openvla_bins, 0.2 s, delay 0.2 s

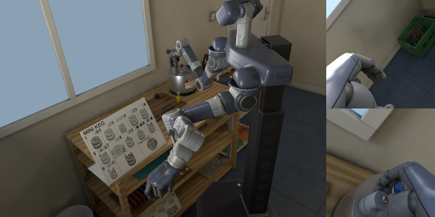R 84 -306 1938, 9 83 54, -47 -45 76, 27, tips 14 25 124, 24 66 125, 7 68 126, -10 43 56, -22 42 50. L -5 291 909, 9 85 52, 93 -26 27, 45, tips 15 -17 124, 24 -76 126, 7 -77 125, -10 -40 66, -21 -40 60. Base. Camera 979, -8 -85 -52

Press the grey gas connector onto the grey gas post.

128 128 128 128 128 128 40 126 110 133 129 137 130 129 138 131 128 128 128 128 128 128 128 128 128 128 128 128 118 128 128 128 128 128 128 128 128 128 128 128 128 128 128 128 128 128 128
